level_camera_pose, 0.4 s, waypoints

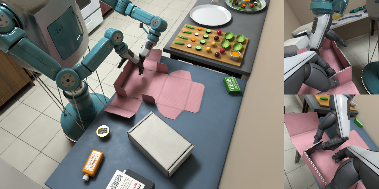R -104 730 761, -26 96 3, 96 27 -12, 96, tips 15 -12 123, 21 106 124, 4 106 125. L -51 735 827, -35 93 12, 26 -3 96, 0, tips 15 -37 124, 21 -50 125, 5 -51 125. Base. Camera 790, -4 78 62, 100 5 0
R474683440474596503596527488096t500500500i500500500m500500500 L487684457465593512526497596000t500500500i500500500m500500500 B500500500

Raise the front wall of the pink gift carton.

R475691440473596506594528479096t500500501m499499501 L487685457465593513526497596000t499487496i499507497m500506497
